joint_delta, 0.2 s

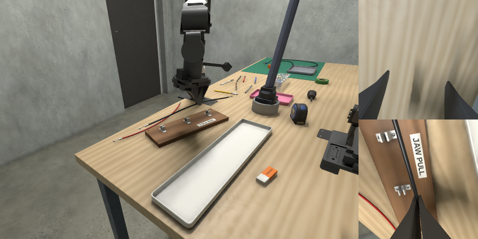R joints 35 6 103 69 95 48, 280 -126 100, 9 -4 -99, 23 97 -2, 3. L joints 1 28 72 83 91 1, 398 295 112, -5 2 -100, 0 100 2, 75. Camera 773 229 351, -65 -60 -46, -66 75 -3

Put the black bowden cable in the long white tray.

R538580397518500506497
